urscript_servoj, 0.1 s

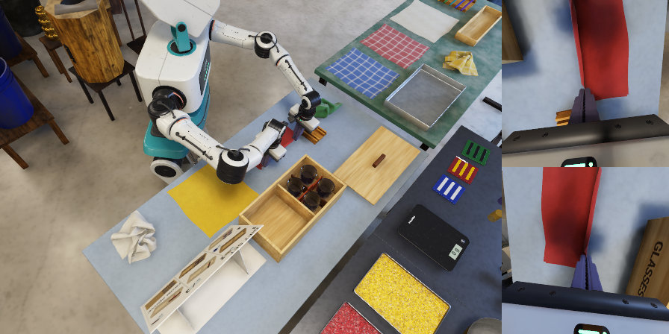R joints 95 40 -115 108 -87 67 15, 404 -158 21, -8 7 -99, 77 -63 -10, 2. L joints 87 -5 -108 47 101 -81 -79, 534 3 21, -8 7 -99, -76 64 11, 2. Torso joints 371. Base. Camera 374 -951 1211, -2 54 -84, 100 9 4
servoj([1.6595, 0.6957, -2.0008, 1.8816, -1.5141, 1.1612, 0.2588]) # right
rq_move(251) # right
servoj([1.5153, -0.0792, -1.8828, 0.8196, 1.7655, -1.4157, -1.3835]) # left
rq_move(251) # left
set_torso([0.371])
set_base([0.000, 0.000, 0.0000])

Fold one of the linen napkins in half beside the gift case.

servoj([1.6609, 0.6965, -1.9996, 1.8823, -1.5122, 1.1627, 0.2582]) # right
rq_move(211) # right
servoj([1.5157, -0.0762, -1.8824, 0.8220, 1.7653, -1.4161, -1.3842]) # left
rq_move(211) # left
